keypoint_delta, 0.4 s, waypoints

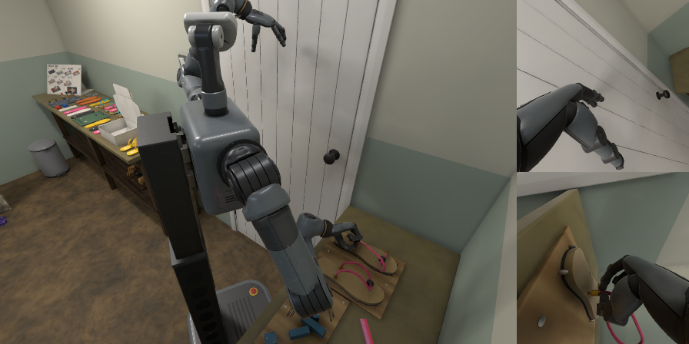R 342 803 632, 61 65 -46, 76 -29 58, 0, tips 16 37 108, 25 54 109, 6 45 64, -13 42 57. L 32 189 1116, 18 95 27, -98 19 2, 96, tips 17 13 122, 29 -106 123, 6 -107 125, -18 -107 121. Base. Camera 848, -2 58 81, 100 3 0

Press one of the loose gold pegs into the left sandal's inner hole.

R502476505459528503483524513t502490499i501513499m500499511r500498509 B500500500
